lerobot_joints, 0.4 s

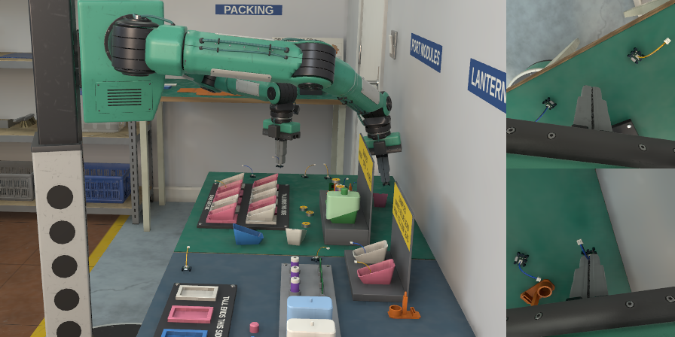R joints 86 17 -112 61 -94 63 -14, 761 -140 856, 18 -8 -98, 87 -45 19, 0. L joints 61 32 -80 104 65 -91 105, 527 108 856, 0 1 -100, 57 -82 -1, 0. Torso joints 678. Base. Camera -44 -1805 1382, 24 93 -27, 97 -24 1
{"right_j1.pos": 85.8, "right_j2.pos": 16.7, "right_j3.pos": -112.1, "right_j4.pos": 61.3, "right_j5.pos": -93.8, "right_j6.pos": 63.5, "right_j7.pos": -14.1, "right_grip.pos": 0, "left_j1.pos": 61.3, "left_j2.pos": 32.3, "left_j3.pos": -79.9, "left_j4.pos": 104.3, "left_j5.pos": 65.1, "left_j6.pos": -90.5, "left_j7.pos": 104.7, "left_grip.pos": 0, "t1.pos": 677.9, "forward.pos": 0.0, "left.pos": 0.0, "turn_left.pos": 0.0}

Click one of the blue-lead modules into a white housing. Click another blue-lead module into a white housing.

{"right_j1.pos": 91.6, "right_j2.pos": 18.6, "right_j3.pos": -111.8, "right_j4.pos": 65.4, "right_j5.pos": -90.4, "right_j6.pos": 66.9, "right_j7.pos": -17.1, "right_grip.pos": 0, "left_j1.pos": 64.5, "left_j2.pos": 31.4, "left_j3.pos": -78.7, "left_j4.pos": 112.0, "left_j5.pos": 69.2, "left_j6.pos": -96.0, "left_j7.pos": 101.8, "left_grip.pos": 0, "t1.pos": 676.4, "forward.pos": 0.0, "left.pos": 0.0, "turn_left.pos": 0.0}
